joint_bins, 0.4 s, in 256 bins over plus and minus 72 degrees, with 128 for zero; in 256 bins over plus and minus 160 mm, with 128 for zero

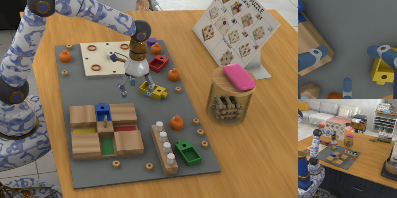R joints -10 15 -21 101 5 66 -32, 483 -56 73, -1 -2 -100, 94 34 -2, 73, tips 0 -44 146, 39 22 146, -39 22 147. Torso joints 432. Base. Camera 17 -1304 1152, 30 71 -64, 94 -32 9

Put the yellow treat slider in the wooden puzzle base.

133 145 134 104 132 136 77 131 128 128 128 128 128 128 128 128 128 128 128 128 128
